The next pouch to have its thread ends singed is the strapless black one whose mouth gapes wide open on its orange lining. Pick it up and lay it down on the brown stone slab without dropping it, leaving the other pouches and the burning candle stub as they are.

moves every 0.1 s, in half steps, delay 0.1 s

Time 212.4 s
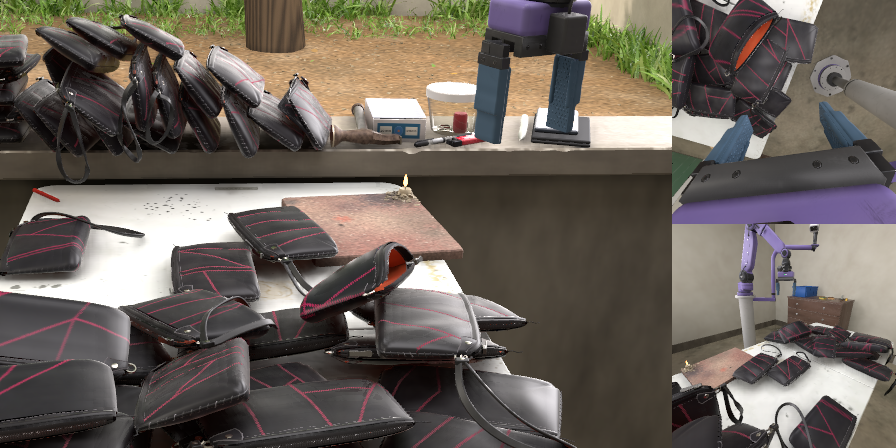C519 R545568516496600501578503563094e596471541

hold
R493504504497508503500
R483510512492518509500
R474514517489526512500
R472514518487528513500
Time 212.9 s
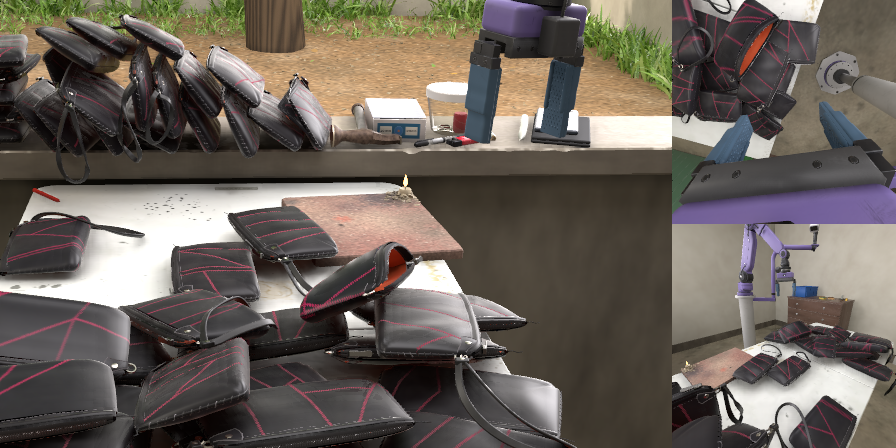C519 R542569518490599496584510553094e596471542

R474514517489528512500
R474514517490530514500
R472514518488528515500
R473514520487528513500
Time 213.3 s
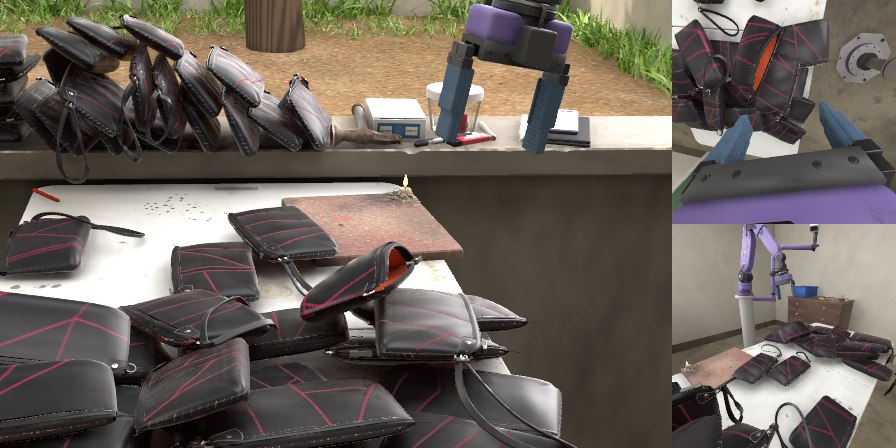C519 R536573522479597491592523532094e594471545

R473514520489528512500
R470516518490528514500
R468520519489528512500
R467524520487528513500
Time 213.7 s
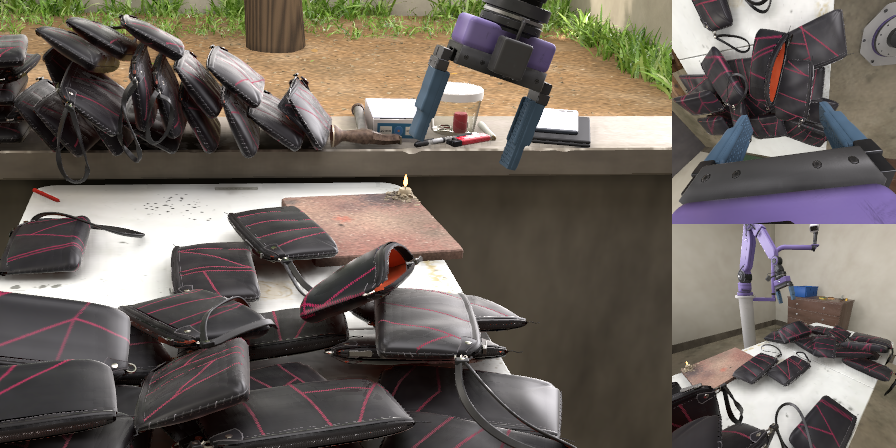C519 R529576526468594489594533509094e591472546

R462526519488528515500
R460530518490528514500
R458538520489528512500
R452544520489528512500
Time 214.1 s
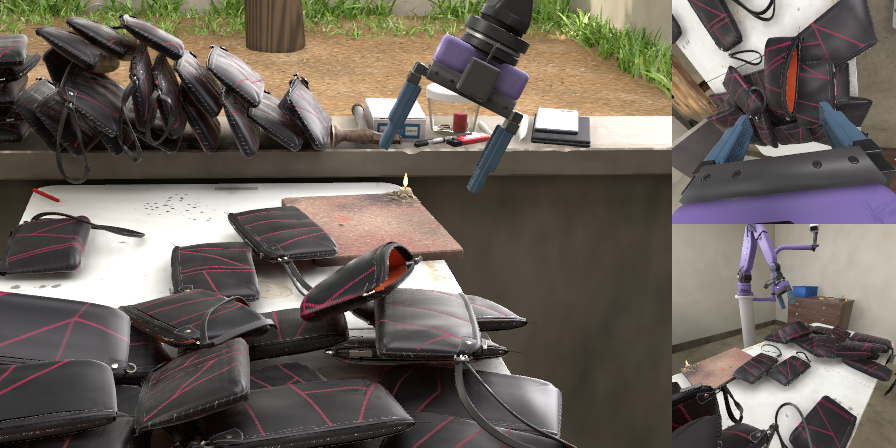C519 R520584531456589489589542485094e582477546

R453544518489524512500
R460540513492518509500
R473528509496512506500
hold
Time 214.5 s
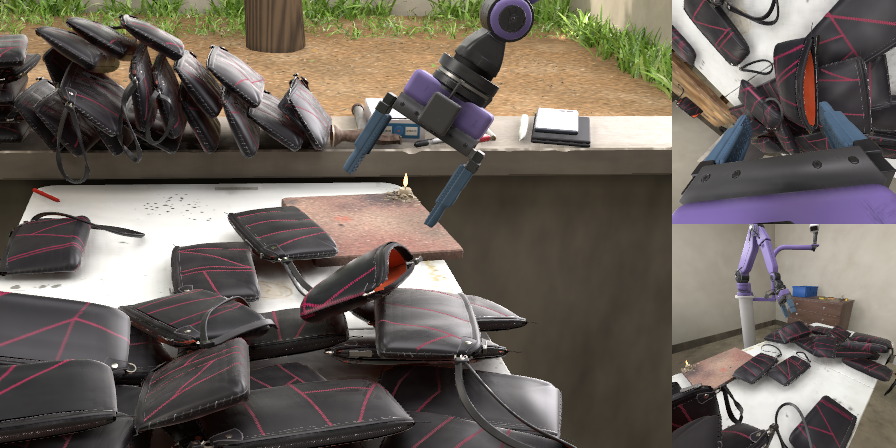C519 R512592534448585491583547470094e572484547

hold
hold
R498504501
R486520496504500499500
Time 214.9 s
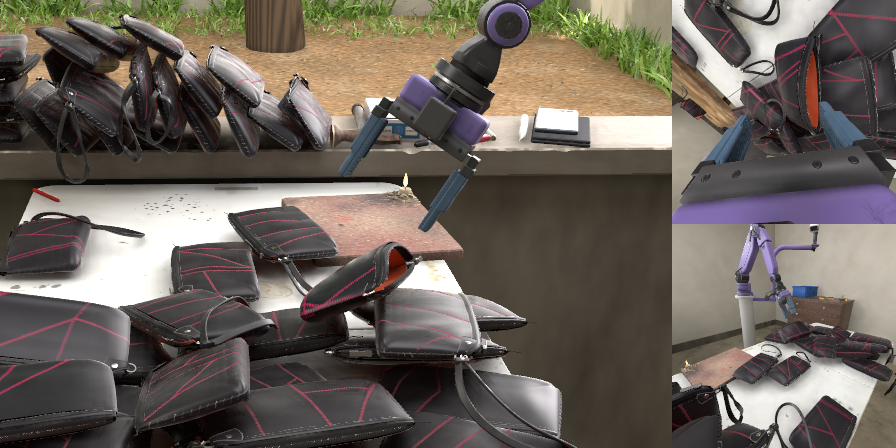C519 R512593534448585491583547470094e572484547

R473536490506500498500
R472544491
R473542494502500499500
R474534498
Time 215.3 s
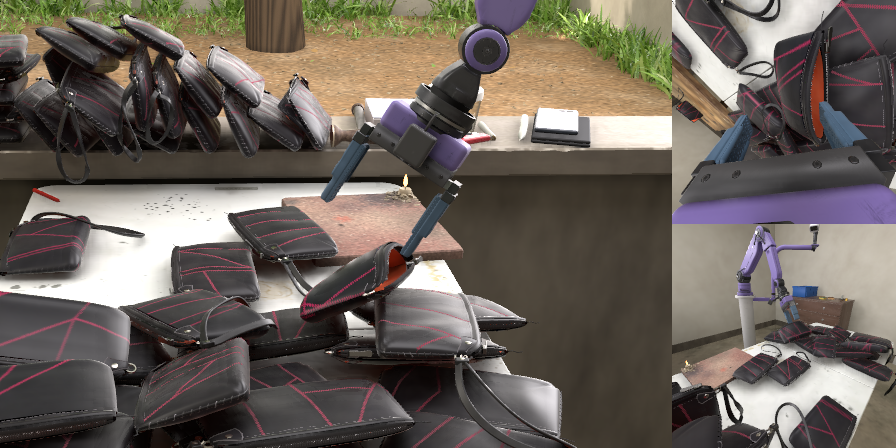C519 R506601532449586493583547471094e563491543

R477528499
R483520499
R487512500500500500465
R492504501
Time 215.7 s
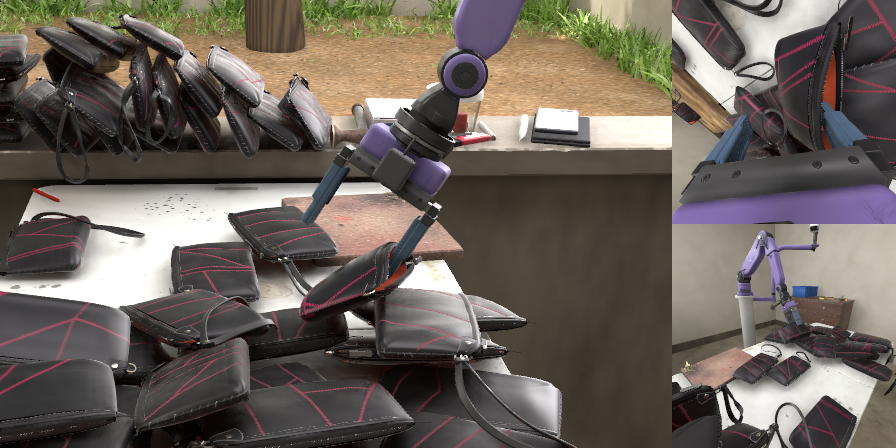C519 R501606532449586493583547471094e559496542

R494498502500500500460
R492496503500500500460
R492496503500500500460
R496498501500500500460
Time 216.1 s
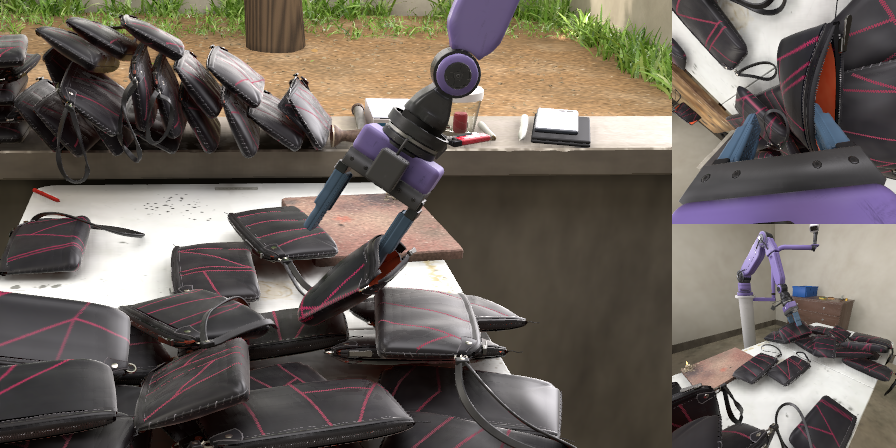C519 R500605532449586493583547471054e559496543

R498498501500500500471
R500500500500500500460
R500500500500500500460
R500500500500500500472
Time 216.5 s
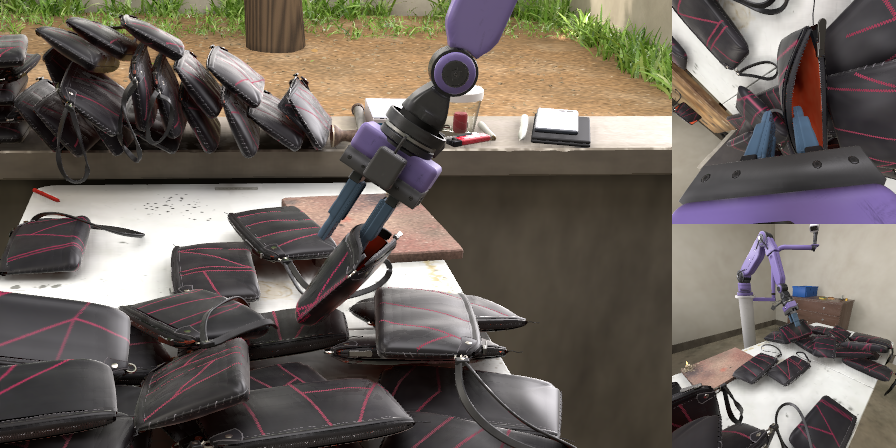C519 R500605533449586493583547471014e559496543

hold
hold
hold
hold
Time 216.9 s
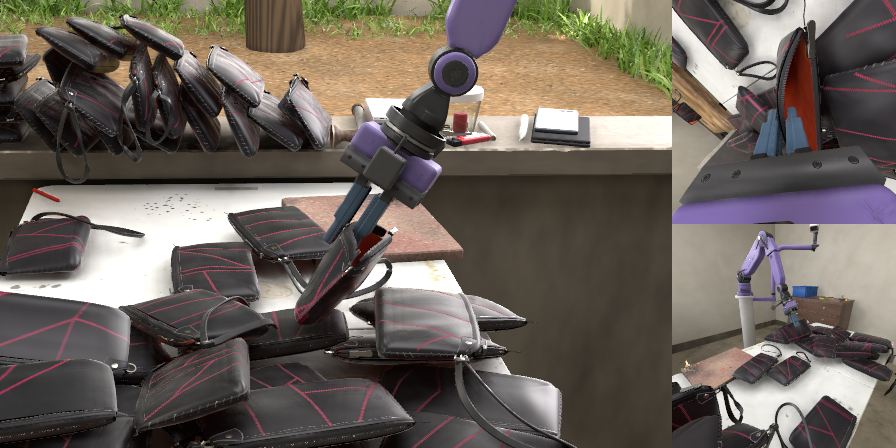C519 R500605533449586493583547471009e559496543

hold
R500496500
R497480503
R492462509
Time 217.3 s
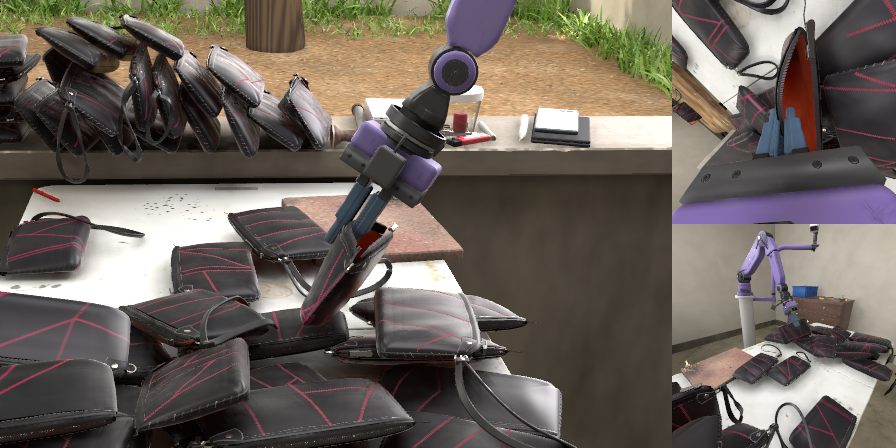C519 R499603533449586493583547471009e560495543

R492444509
R496436506
R498442501
R500458500
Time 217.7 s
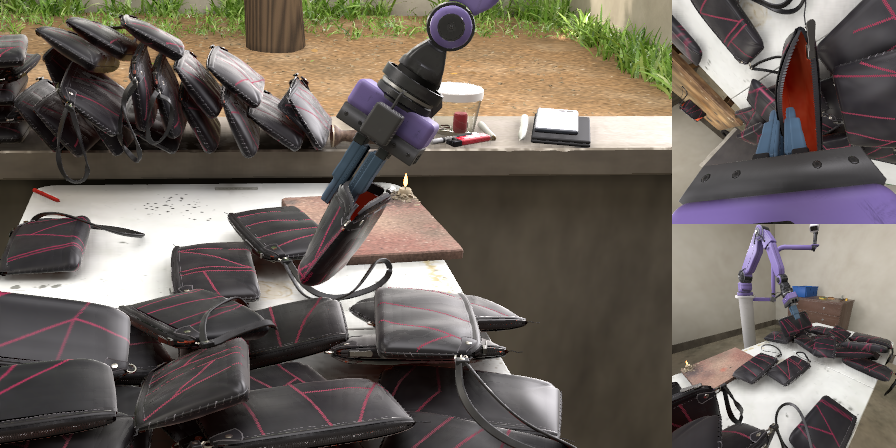C519 R498591534449586493583547471009e566487544

R502478499
hold
hold
hold
R506500530504500501500
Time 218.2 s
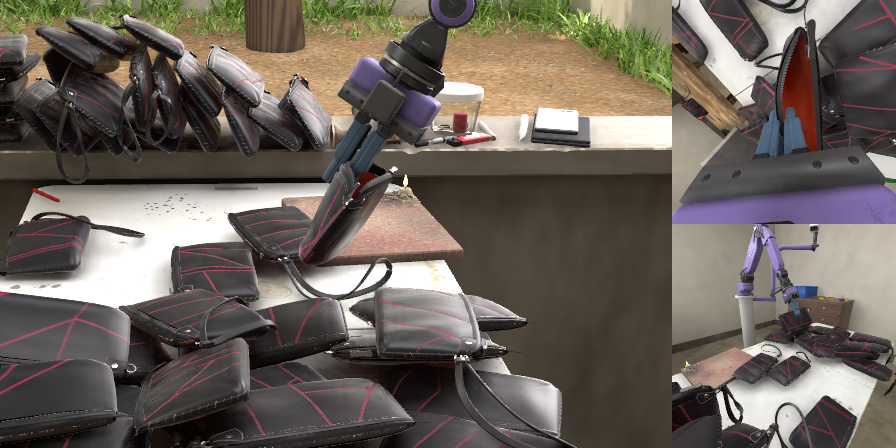C519 R499588534449586493583547471009e567485543

R512500561511500501500
R516500585513500500500
R520500597515498499500
R522500604515500501500
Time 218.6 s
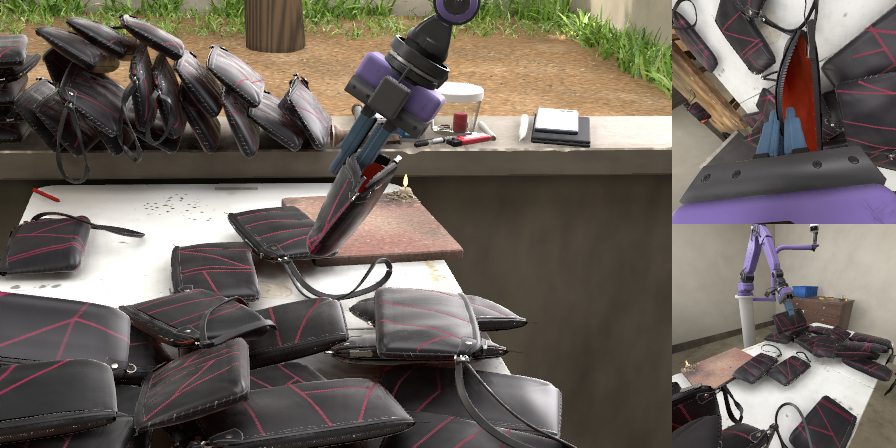C519 R501588548449586500583549475009e569483551

R520500603515500501500
R521500605516500499500
R521498605516498499500
R522498604517498501500
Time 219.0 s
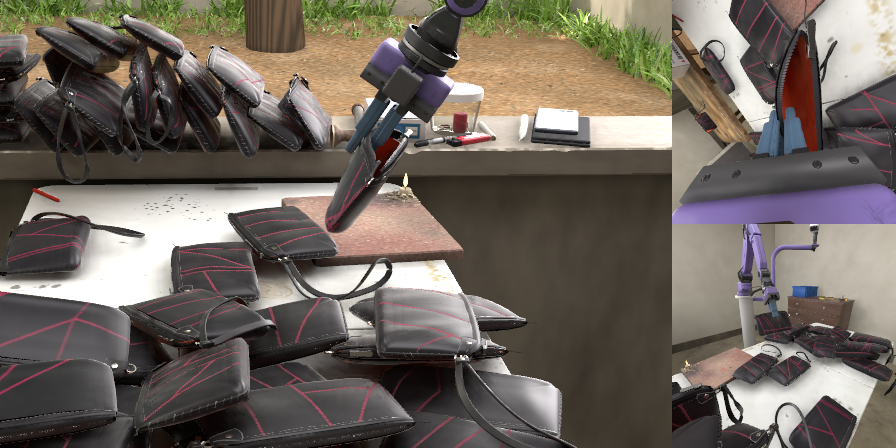C519 R506588571449586509584552482009e572483561

R522500604517500501500
R520500603517500501500
R520500603515500499500
R521500605515500501500
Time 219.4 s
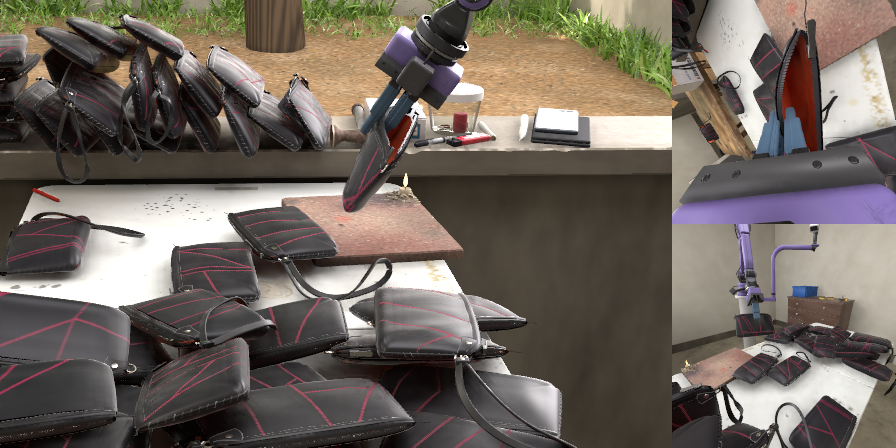C519 R511588594449584519584554489009e574483571

R520504603513498502500e515512563
R515516596510498505500e510522573
R510530585506500511500
R505546570499498517500
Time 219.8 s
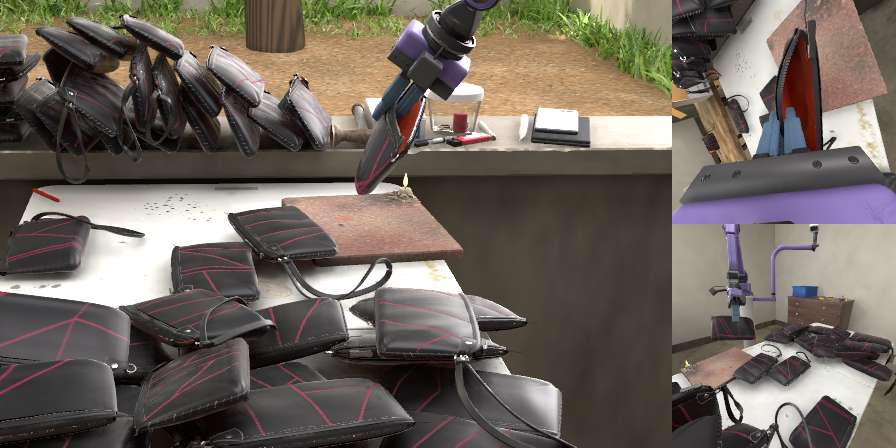C519 R514591616446580526582557495009e576488586

R499558553492498522500
R494566540489498523500
R494570532487496523500
R494566527487496523500
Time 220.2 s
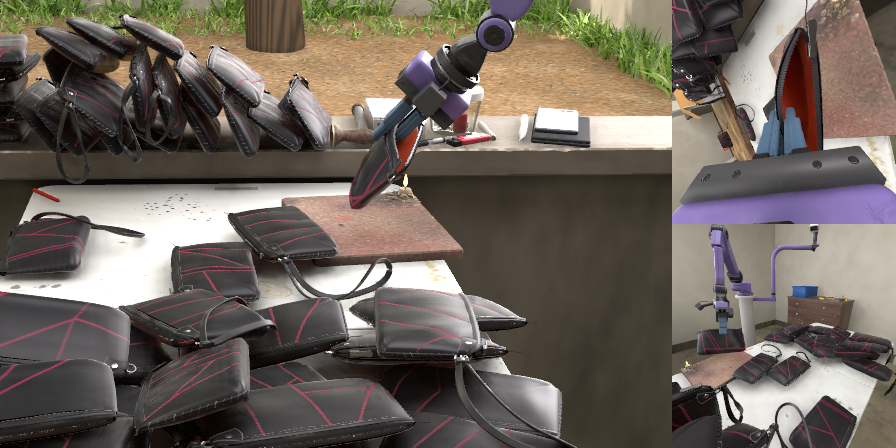C519 R514604627434572520572569492009e573503603

R495558523488498521500
R496542514494500513500
R500526506497500505500
R501514502
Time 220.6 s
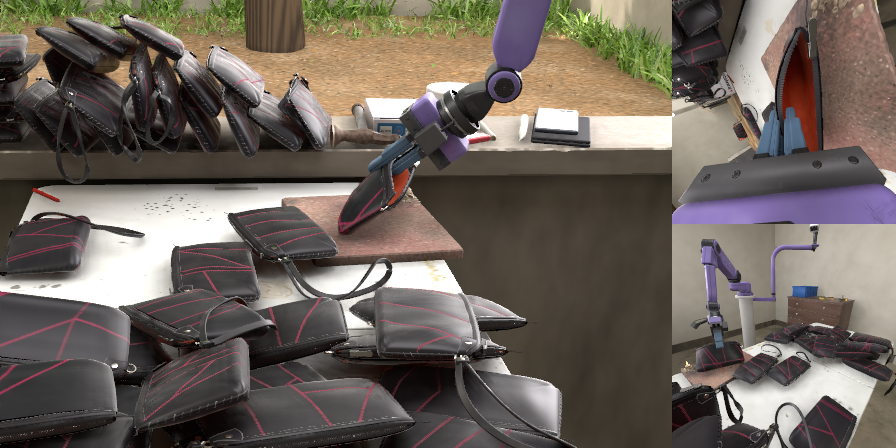C519 R513615631425564514563577488009e572515610

hold
hold
R500500500
hold
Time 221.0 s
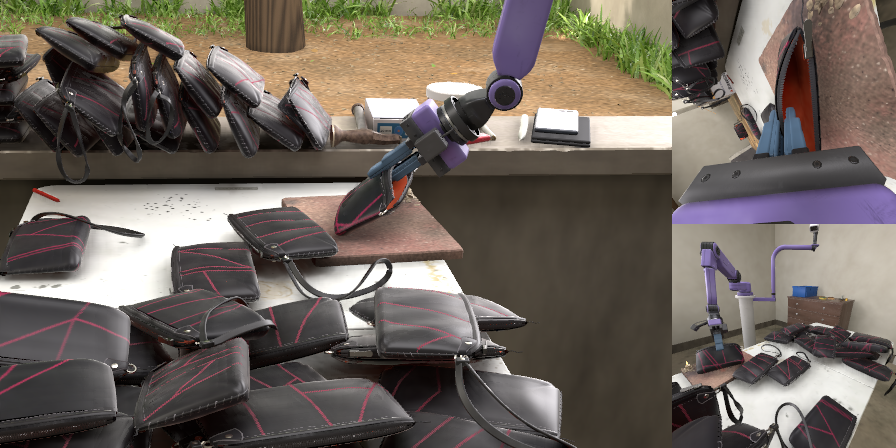C519 R513616631425564514563577488009e572515610

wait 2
R500502500500500500540
R500502500500500500540
R498500501500500500540
R498500501500500500540
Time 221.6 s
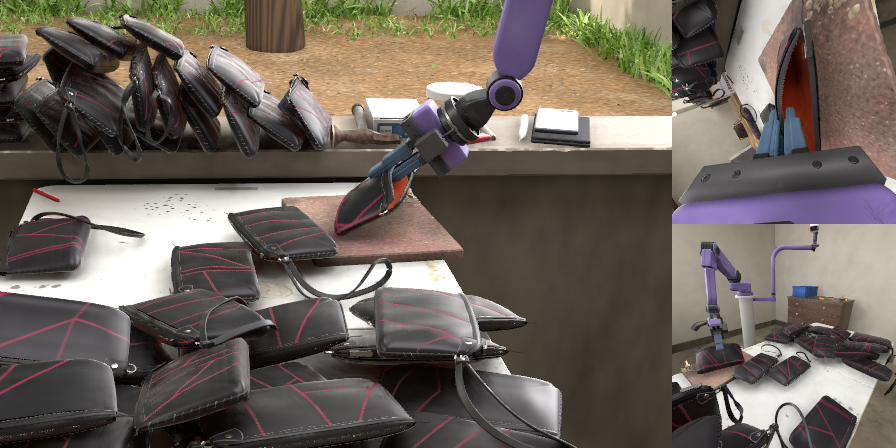C519 R513616631425564514563577488009e572515610

R500500500500500500540
R500500500500500500540
R500500500500500500540
R500500500500500500540
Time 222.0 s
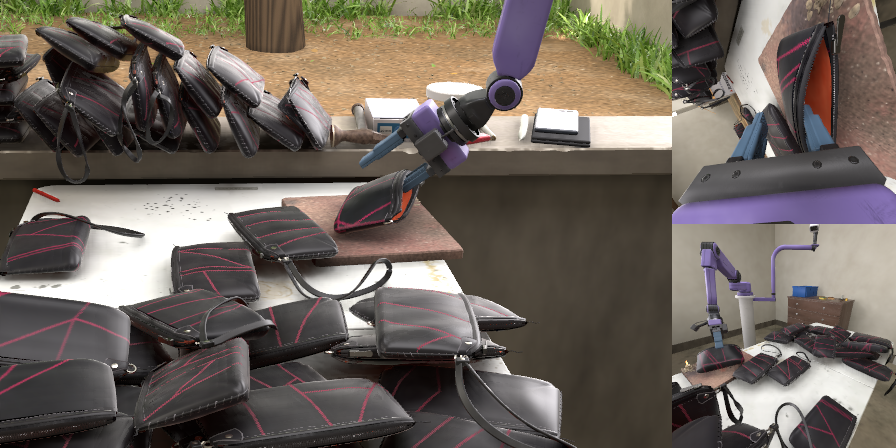C519 R513616631425564514563577488049e572515610

R500500500500500500540
R500500500500500500518
hold
hold
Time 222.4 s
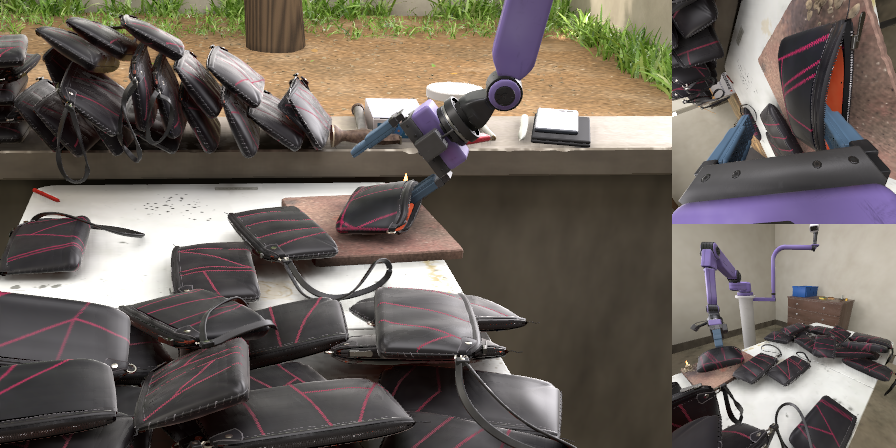C519 R513616631425564514563577488089e572515610

hold
hold
R502500499
R516504497
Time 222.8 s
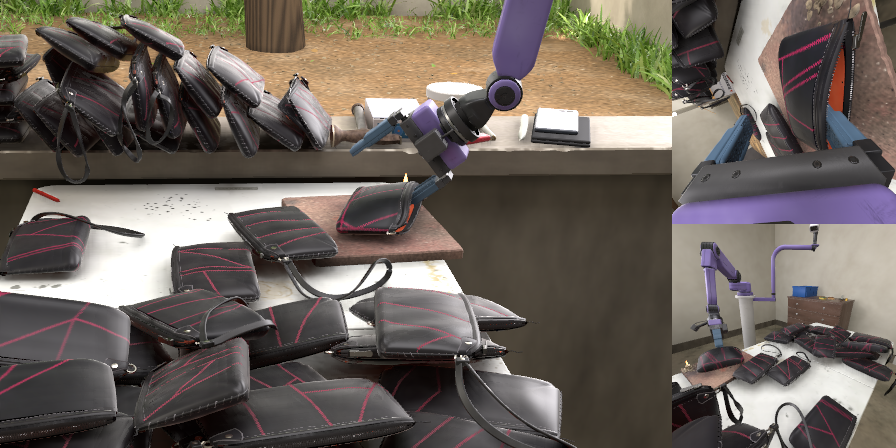C519 R513616631425564514563577488094e572515610

R530504496
R538492494
R542474492499500498500
R540460493499500492500
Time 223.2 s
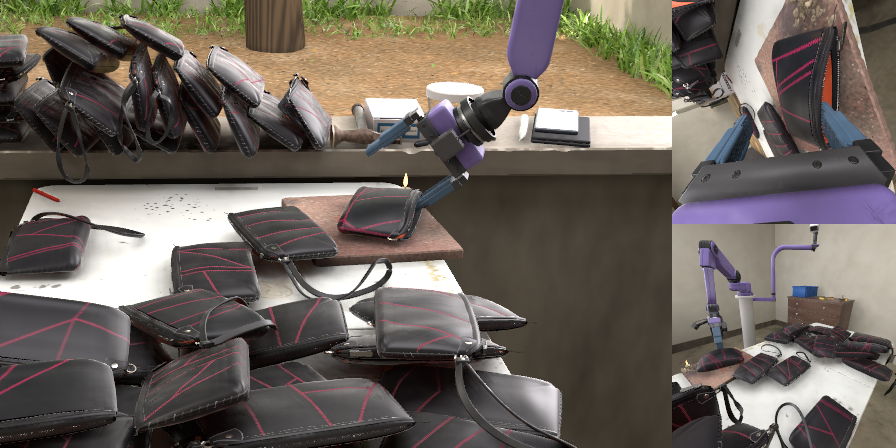C519 R521614630425564514563576488094e575512612

R535450492497500486500
R529442492495500479500
R523438494493500473500
R520444496495498472500
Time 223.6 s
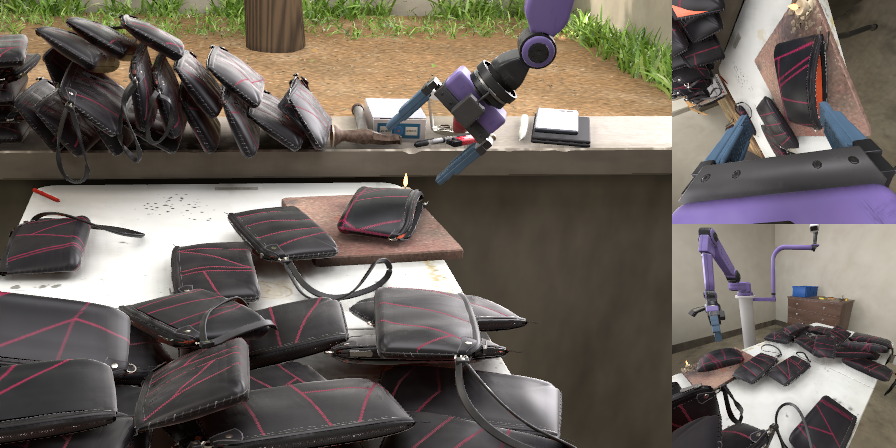C519 R528602628436576512574565485094e583496606

R516456497497500478500
R509476501
hold
hold
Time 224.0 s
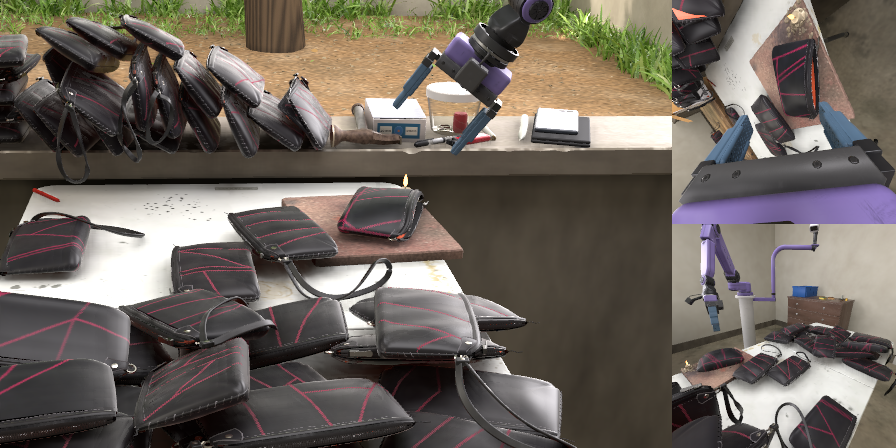C519 R530596628443582511580558485094e587490602

hold
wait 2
R500500500499500498500
hold
hold
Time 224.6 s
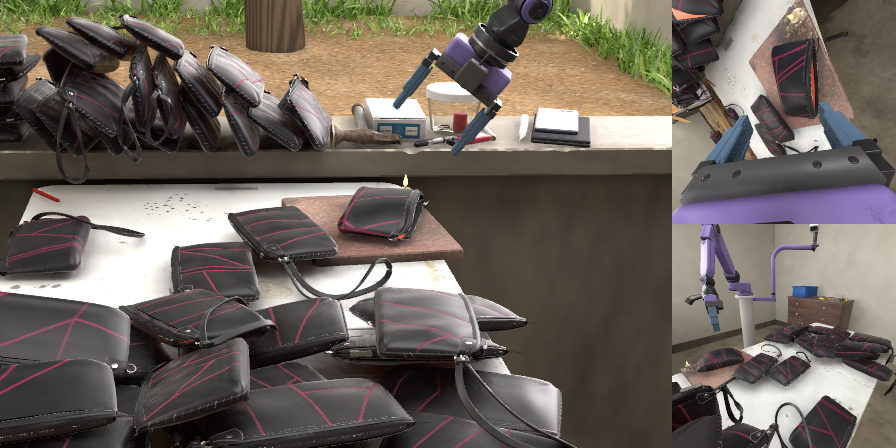C519 R530596628444582511581557484094e587490602

hold
hold
hold
hold
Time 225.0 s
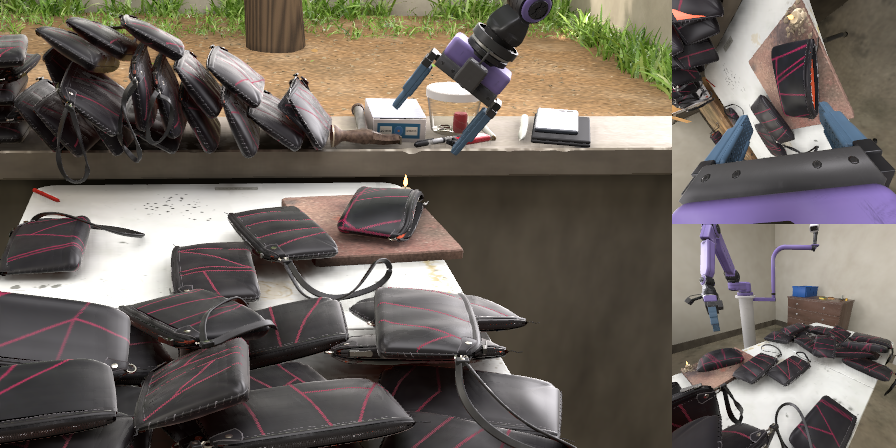C519 R530596628444582511581557484094e587490602

hold
hold
hold
hold
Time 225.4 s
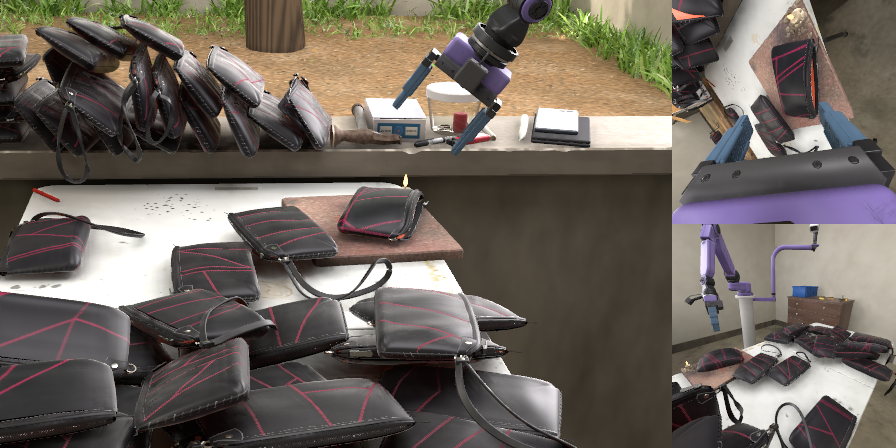C519 R530596628444582511581557484094e587490602

done
